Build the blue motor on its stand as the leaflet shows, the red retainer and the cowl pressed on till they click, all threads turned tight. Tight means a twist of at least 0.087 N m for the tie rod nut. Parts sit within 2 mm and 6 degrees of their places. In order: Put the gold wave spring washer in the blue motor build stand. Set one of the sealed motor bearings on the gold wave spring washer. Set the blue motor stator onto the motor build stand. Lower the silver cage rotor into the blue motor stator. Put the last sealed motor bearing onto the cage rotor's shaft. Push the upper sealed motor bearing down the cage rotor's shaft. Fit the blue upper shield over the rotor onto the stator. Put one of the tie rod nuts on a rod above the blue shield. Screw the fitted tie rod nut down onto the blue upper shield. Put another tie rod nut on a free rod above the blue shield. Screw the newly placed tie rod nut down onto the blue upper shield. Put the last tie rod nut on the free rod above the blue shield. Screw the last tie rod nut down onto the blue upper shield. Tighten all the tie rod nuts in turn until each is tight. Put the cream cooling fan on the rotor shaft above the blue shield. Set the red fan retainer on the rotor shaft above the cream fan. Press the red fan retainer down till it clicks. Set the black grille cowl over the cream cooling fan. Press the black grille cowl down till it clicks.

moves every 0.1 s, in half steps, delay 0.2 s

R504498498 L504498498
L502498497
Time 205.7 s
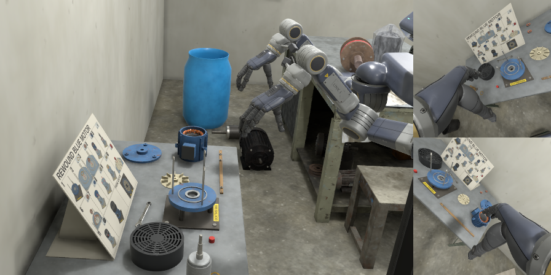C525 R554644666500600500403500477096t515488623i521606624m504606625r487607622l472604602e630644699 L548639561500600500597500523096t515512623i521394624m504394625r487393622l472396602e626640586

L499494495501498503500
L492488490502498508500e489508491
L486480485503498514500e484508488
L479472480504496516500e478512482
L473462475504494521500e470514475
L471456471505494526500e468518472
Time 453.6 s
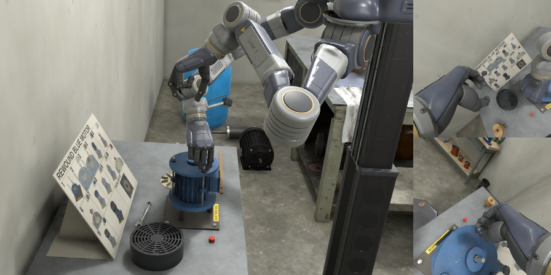C525 R509673565500600500524500403000t508541625i525553625m506544574r490541566l478540559e530603658 L496607537498600499598502481026t515473624i524433625m507433625r490460566l479461559e548588464

Ri496494497
Rt509507497
Rt509508497i497493497
R502500501i497492497
Rt507510497
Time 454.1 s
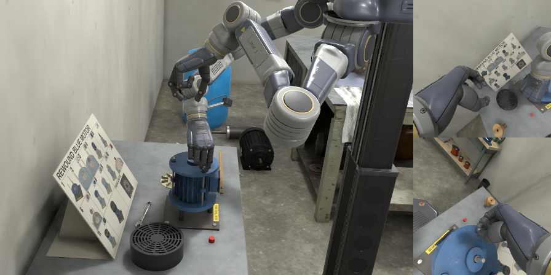C525 R509673565500600500524500403000t511538625i520555625m506544574r490541566l478540559e530603658 L496607537498600499598502481026t515473624i524433625m507433625r490460566l479461559e548588464

Rt504500500i498501500
Rt503498500i499503500
Rt502495500i499506500
Rt500496499i500504499
Rt494498500i504503500
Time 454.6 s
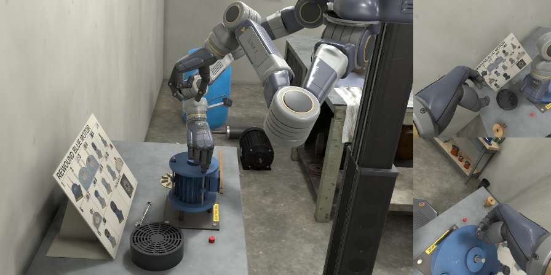C525 R509673565500600500524500403001t517535625i516558625m506544574r490541566l478540559e530603658 L496607537498600499598502481026t515473624i524433625m507433625r490460566l479461559e548588464

Rt489502500i509499500
Rt487505500i511496500
Rt492506500i508494500
Rt500508499i502493499
Rt506510499i496490498
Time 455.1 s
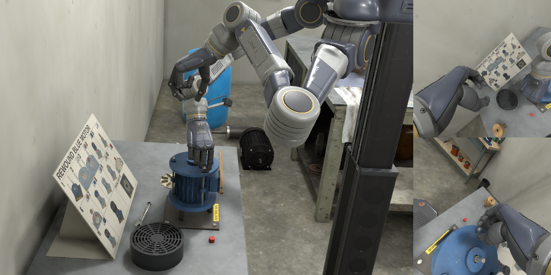C525 R509673565500600500524500403004t508533625i524560625m506544574r490541566l478540559e530603658 L496607537498600499598502481026t515473624i524433625m507433625r490460566l479461559e548588464

Rt509510498i495490497
Rt508505499i496494498
Ri497495498
Rt508505499i497495498
Rt509506498i497495498
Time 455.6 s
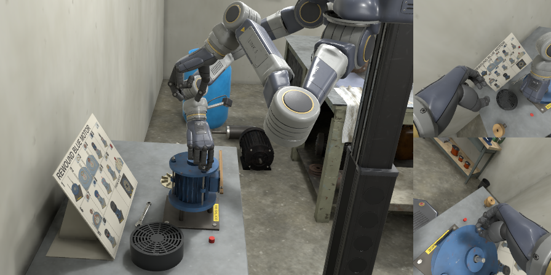C525 R509673565500600500524500403000t508541624i524553625m506544574r490541566l478540559e530603658 L496607537498600499598502481026t515473624i524433625m507433625r490460566l479461559e548588464

Rt509507497i497494497
Ri496494497
Rt508509497i496493497
Rt508509497
hold
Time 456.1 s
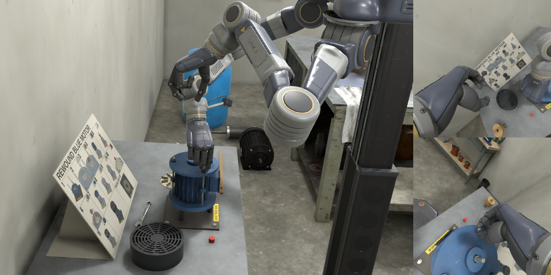C525 R508673565500600500524500403000t512537624i520556625m506544574r490541566l478540559e530603658 L496607537498600499598502481026t515473624i524433625m507433625r490460566l479461559e548588464

Rt503499499i499502500
Rt501496500i499505500
Rt500495500i499505500
Rt496497500i502504500
Rt491500500i508501500
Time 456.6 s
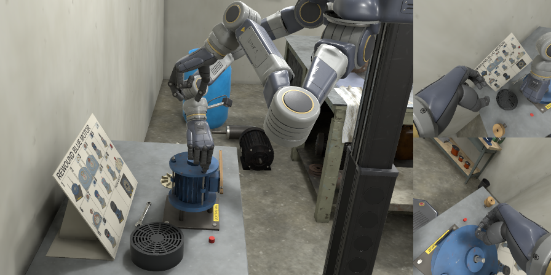C525 R509673565500600500524500403001t518535624i516558625m506544574r490541566l478540559e530603658 L496607537498600499598502481026t515473624i524433625m507433625r490460566l479461559e548588464

Rt488504500i511497500
Rt490505500i510495500
Rt496507499i503493499
Rt504509499i498491498
Rt508510498i495490497
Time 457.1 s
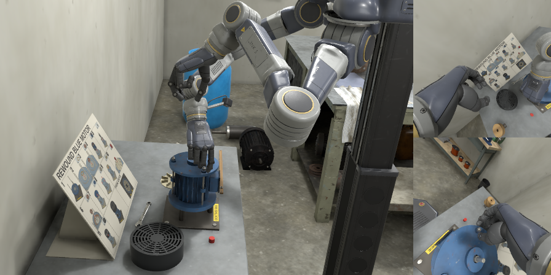C525 R509673565500600500524500403002t506535625i526559625m506544574r490541566l478540559e530603658 L496607537498600499598502481026t515473624i524433625m507433625r490460566l479461559e548588464

Rt509506500i496493499
Ri497495499
Rt508505499i497495498
Rt508506498i497495497
Ri496494497
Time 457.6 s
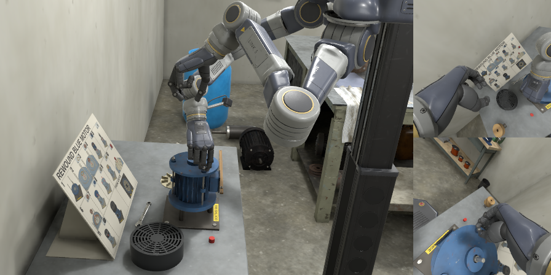C525 R509673565500600500524500403000t509540625i524553625m506544574r490541566l478540559e530603658 L496607537498600499598502481026t515473624i524433625m507433625r490460566l479461559e548588464

Rt508507497i496494497
Rt509508497
Ri498492497
hold
Rt503500500i498501500
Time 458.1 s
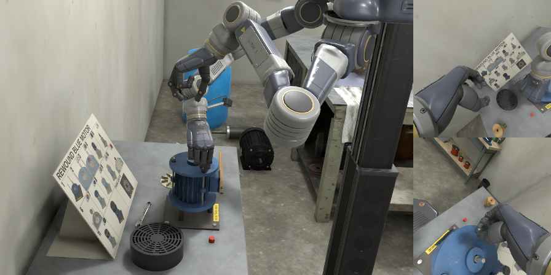C525 R509673565500600500524500403000t512537625i519556625m506544574r490541566l478540559e530603658 L496607537498600499598502481026t515473624i524433625m507433625r490460566l479461559e548588464

Rt502497500i498504500
Rt502495500i499506500
Rt499496500i500504500
Rt494498500i506502500
Rt489503500i510498500
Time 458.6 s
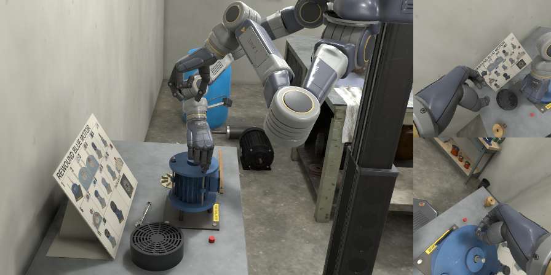C525 R509673565500600500524500403002t517534625i516559625m506544574r490541566l478540559e530603658 L496607537498600499598502481026t515473624i524433625m507433625r490460566l479461559e548588464

Rt488506500i511495500
Rt493507499i506494499
Rt501508499i500492499
Rt507510499i496490498
Rt508509499i495490498
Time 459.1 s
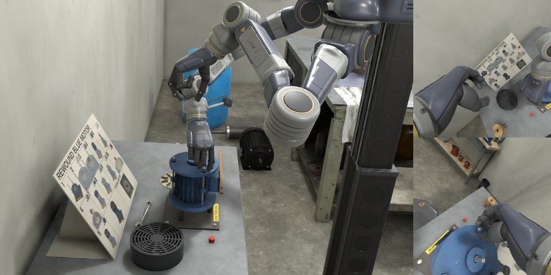C525 R509673565500600500524500403000t505536625i527558625m506544574r490541566l478540559e530603658 L496607537498600499598502481026t515473624i524433625m507433625r490460566l479461559e548588464

Rt508505499i496495498
hold
Rt509505498i497495497
Ri497495497
Rt509507497i497494497
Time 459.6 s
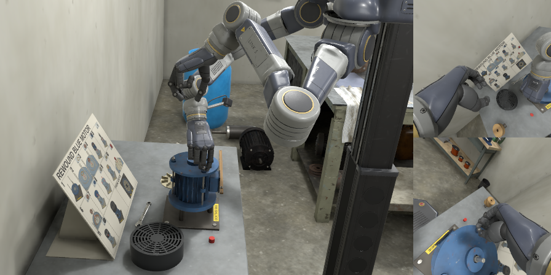C525 R509673565500600500524500403000t508540625i523553625m506544574r490541566l478540559e530603658 L496607537498600499598502481026t515473624i524433625m507433625r490460566l479461559e548588464

Ri496493497
Rt508509497
Ri498492497
Rt506510497
Rt503498499i498503500
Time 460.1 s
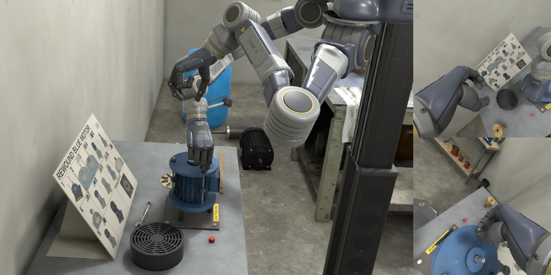C525 R509673565500600500524500403000t513537624i519556625m506544574r490541566l478540559e530603658 L496607537498600499598502481026t515473624i524433625m507433625r490460566l479461559e548588464

Rt503495499i499506500
Rt501495500
Rt496497500i504503500
Rt490501500i508499500
Rt488505500i511496500
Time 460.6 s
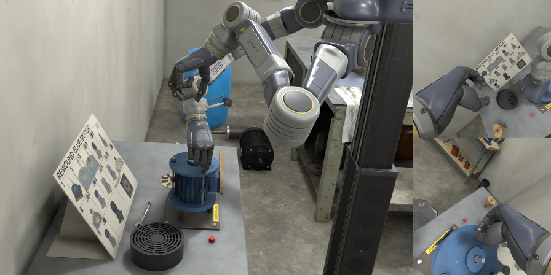C525 R509673565500600500524500403005t518533624i516561625m506544574r490541566l478540559e530603658 L496607537498600499598502481026t515473624i524433625m507433625r490460566l479461559e548588464

Rt491506500i508494500
Rt497507500i502493500
Rt504509499i497491498
Rt508510499i495490497
Rt509506499i496494498
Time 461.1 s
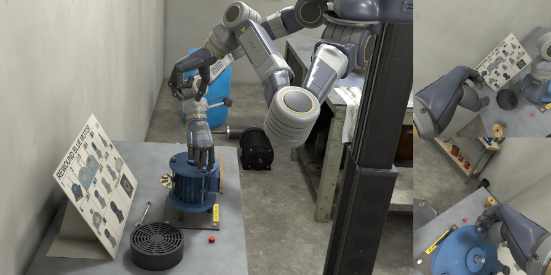C525 R509673565500600500524500403000t505537624i527556625m506544574r490541566l478540559e530603658 L496607537498600499598502481026t515473624i524433625m507433625r490460566l479461559e548588464

hold
Rt508505499i497495498
Rt508506498i497494497
R503500502t508506498i496494497
Rt509507497
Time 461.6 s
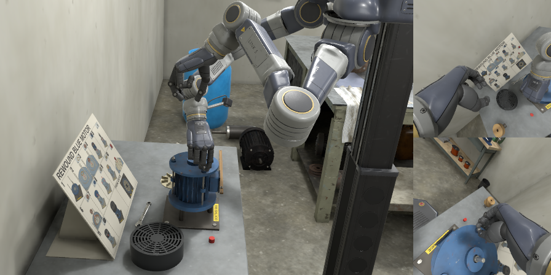C525 R509673565500600500524500403000t509539625i523554625m506544574r490541566l478540559e530603658 L496607537498600499598502481026t515473624i524433625m507433625r490460566l479461559e548588464

Rt509508497i497493497
Ri498492497
Rt507510497
Rt503499500i498502500
Rt502496500i498505500
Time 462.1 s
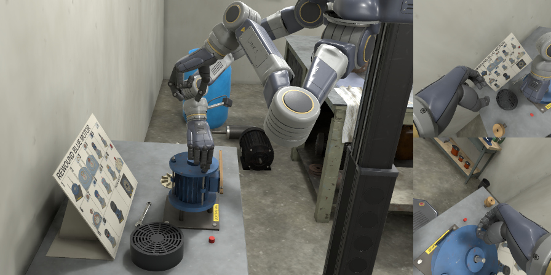C525 R509673565500600500524500403000t514537625i518556625m506544574r490541566l478540559e530603658 L496607537498600499598502481026t515473624i524433625m507433625r490460566l479461559e548588464

Rt502495500i499505500
Rt498496500i502504500
Rt492499500i507501500
Rt488503500i510497500
Rt489506500i510495500
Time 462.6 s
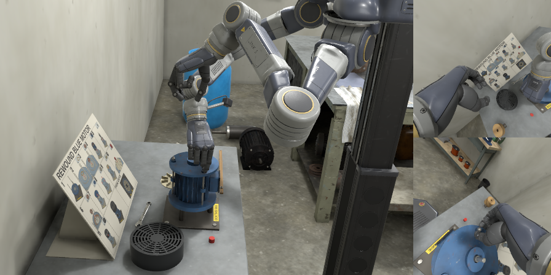C525 R509673565500600500524500403006t518532625i516561625m506544574r490541566l478540559e530603658 L496607537498600499598502481026t515473624i524433625m507433625r490460566l479461559e548588464

Rt495507499i505494499
Rt502509499i499492499
Rt507510498i495490497
Rt509506499i495492498
hold
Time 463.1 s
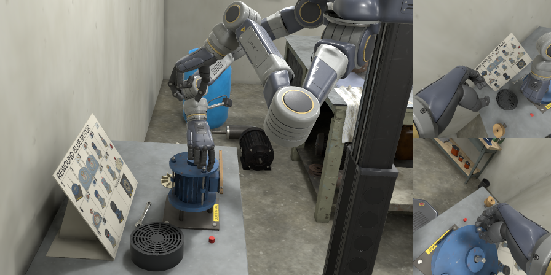C525 R509673565500600500524500403000t506539624i527555625m506544574r490541566l478540559e530603658 L496607537498600499598502481026t515473624i524433625m507433625r490460566l479461559e548588464

Rt508505499i497495498
hold
Rt508506498i496494497
Rt508507497
Rt509508497i496493497
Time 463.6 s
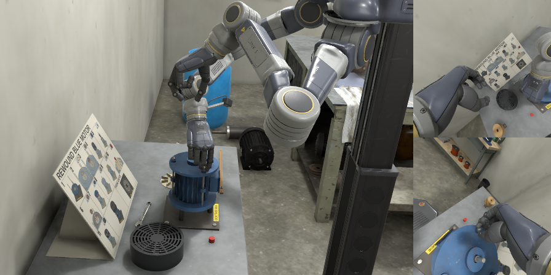C525 R509673565500600500524500403000t509539625i523554625m506544574r490541566l478540559e530603658 L496607537498600499598502481026t515473624i524433625m507433625r490460566l479461559e548588464

Rt508509497
Rt507510497
Rt504500500i499501500
Rt503497500i499503500
Rt502495500i498505500
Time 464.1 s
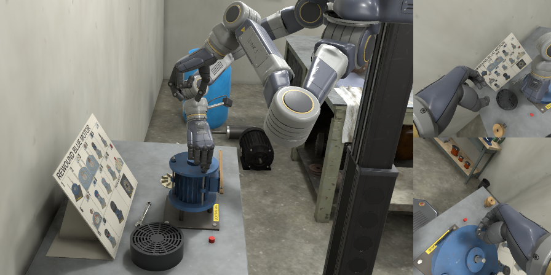C525 R509673565500600500524500403000t515536625i517556625m506544574r490541566l478540559e530603658 L496607537498600499598502481026t515473624i524433625m507433625r490460566l479461559e548588464

Rt500496500i500504500
Rt494498500i504503500
Rt489502500i509499500
Rt488505500i511496500
Rt492507499i507494499
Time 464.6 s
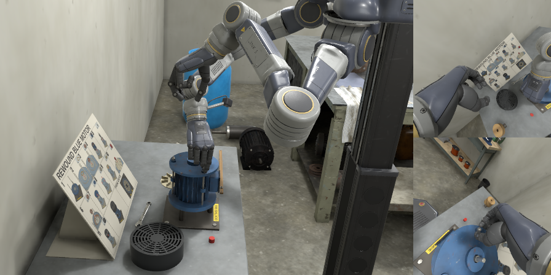C525 R509673565500600500524500403006t516532625i517562625m506544574r490541566l478540559e530603658 L496607537498600499598502481026t515473624i524433625m507433625r490460566l479461559e548588464

Rt499508499i501493499
Rt506509499i496490498
Rt508510499i495490498
Rt509505499i497494498
Ri497495498
